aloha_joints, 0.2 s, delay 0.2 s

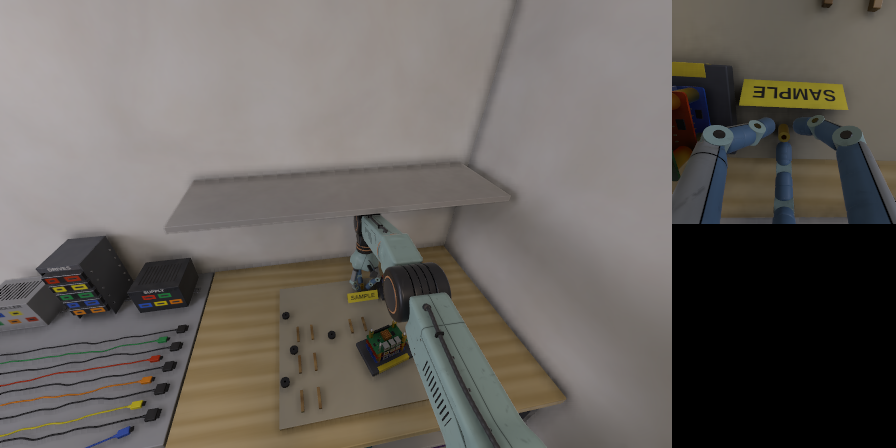R joints 1 73 30 2 78 -65, 681 -5 31, -9 3 -100, 44 90 -2, 24, tips 0 -20 146, 17 10 146, -17 10 146. Torso joints 313. Base. Camera 57 195 734, 81 -14 -57, -17 -99 0
[0.017, 1.282, 0.515, 0.029, 1.355, -1.136, 0.17, 0.000, -0.020, 0.146, 0.017, 0.010, 0.146, -0.017, 0.010, 0.146, 0.313, 0.000, 0.000, 0.000]

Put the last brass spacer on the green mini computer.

[0.016, 1.284, 0.510, 0.029, 1.359, -1.135, 0.07, 0.000, -0.011, 0.146, 0.009, 0.005, 0.146, -0.013, 0.008, 0.146, 0.313, 0.000, 0.000, 0.000]
